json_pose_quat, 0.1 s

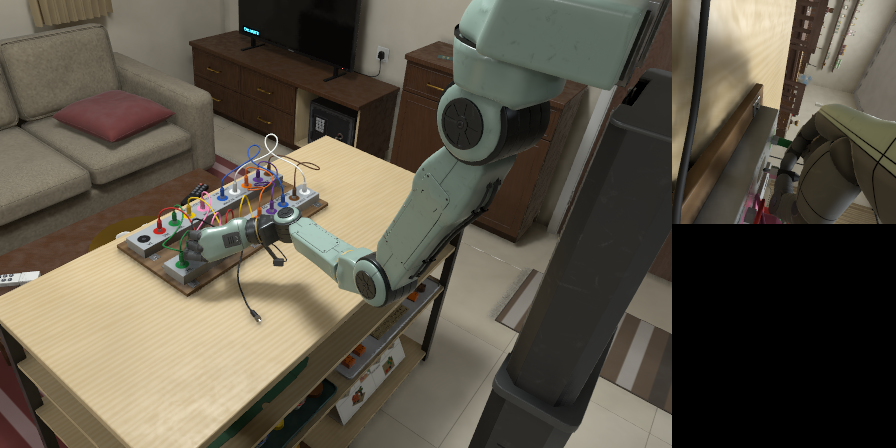R 731 -23 74, 90 -3 -43, 8 99 10, 0, tips 22 42 129, 25 67 131, 8 54 75, -13 52 67. Base. Camera -118 680 931, 43 -69 -58, -81 -58 9
{"arm": {"position": [0.731, -0.023, 0.074], "rotation": [0.534, 0.060, 0.843, 0.019], "gripper": 0.000, "thumb": [0.022, 0.042, 0.129], "index": [0.025, 0.067, 0.131], "middle": [0.008, 0.054, 0.075], "ring": [-0.013, 0.052, 0.067]}, "base": [0.000, 0.000, 0.000]}

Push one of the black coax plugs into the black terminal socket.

{"arm": {"position": [0.732, -0.023, 0.070], "rotation": [0.534, 0.060, 0.843, 0.018], "thumb": [0.023, 0.047, 0.126], "index": [0.026, 0.062, 0.128], "middle": [0.008, 0.053, 0.076]}}
